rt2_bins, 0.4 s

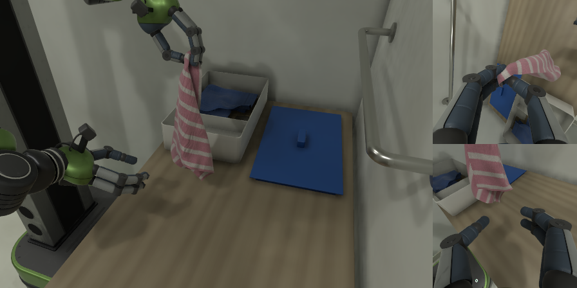R 456 -215 151, 61 64 -47, 72 -69 0, 53, tips 0 -36 146, 12 34 147, -12 35 146. L 534 -73 341, 69 -17 -71, -73 -17 -66, 0, tips 0 0 144, 12 -5 147, -12 -3 146. Base. Camera 785 -626 574, -28 76 -58, 94 34 -1

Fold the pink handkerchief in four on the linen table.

0 126 131 129 130 129 126 147 128 128 128 128 128 128 128 128 128 130 130 130 157 121 100 255 128 128 128 128 128 128 128 128 128 128 128 128
